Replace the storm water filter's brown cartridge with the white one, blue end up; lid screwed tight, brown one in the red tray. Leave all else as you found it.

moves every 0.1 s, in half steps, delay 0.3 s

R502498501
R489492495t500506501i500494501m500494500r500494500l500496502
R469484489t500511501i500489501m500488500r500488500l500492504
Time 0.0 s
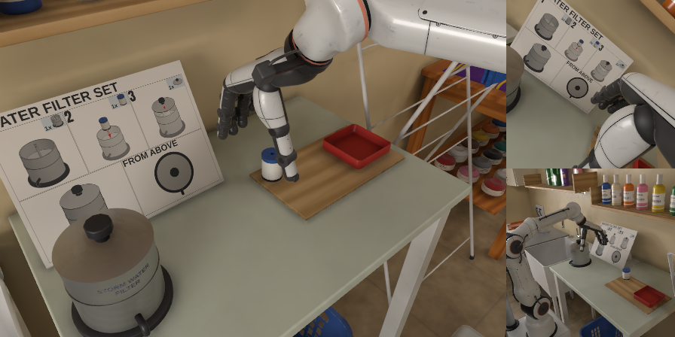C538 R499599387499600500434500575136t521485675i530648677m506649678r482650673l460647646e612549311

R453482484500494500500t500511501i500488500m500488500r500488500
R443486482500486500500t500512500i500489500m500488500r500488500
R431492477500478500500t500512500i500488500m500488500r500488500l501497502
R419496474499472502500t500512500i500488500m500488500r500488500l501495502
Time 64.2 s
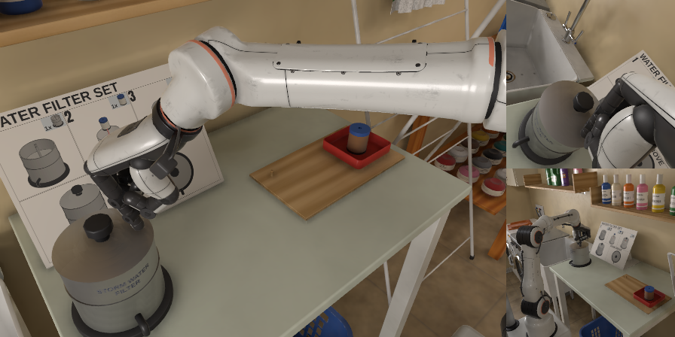C538 R454615358498600500404498527000t529562614i525565676m509562606r486557594l468555585e587549323

R407508504
R415508547i498509503
R441508581i498511503
R480510601
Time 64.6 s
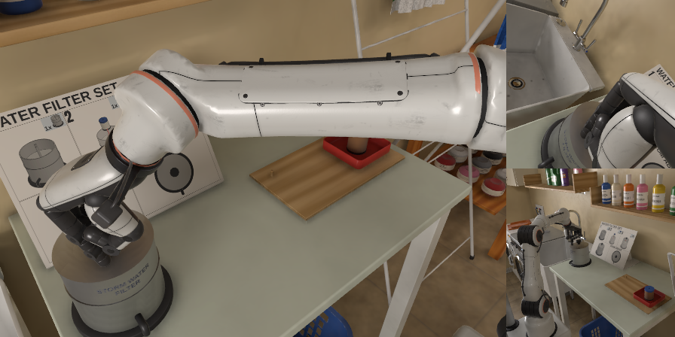C538 R442615343500600501404499527000t529562614i525564676m509562606r486557594l468555585e578551322

R519510596
R558508583i498509502
R586510551
R603510514i499506502
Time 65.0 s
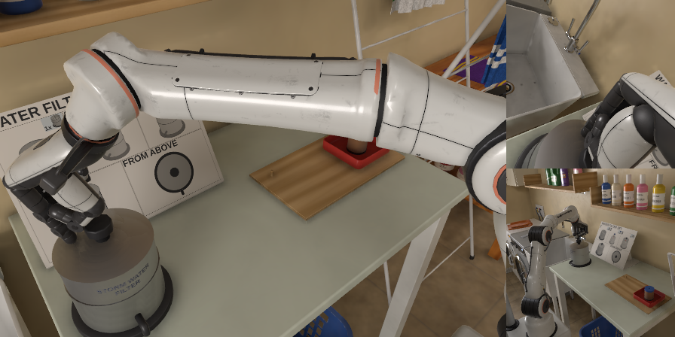C538 R429615357500600500404500526000t530562614i524568677m509562606r486557594l468555585e562557328

R588512492i499502501
R546514491i500499500
R515516495i501490497
Ri502485496
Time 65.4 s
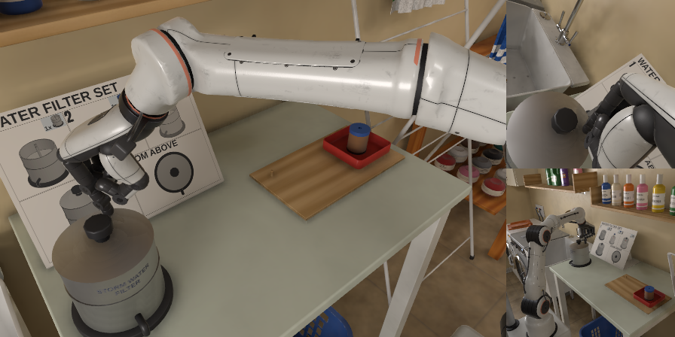C538 R443615368498600500404498527000t530562614i523579680m509562606r486557594l468555585e576552328

R507516497i502483496
R508504495i503482495
R508480495
R502452494499498497500i501495498
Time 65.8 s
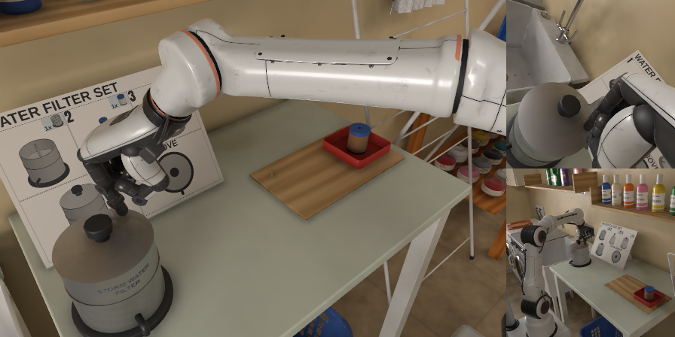C538 R448614368497600501404497527000t530562614i522582680m509562606r486557594l468555585e580550326

R493434488499494497500i500502501
R488446482499484497500i500502501
R485468479500474500500
R485488479500470500500i499503501
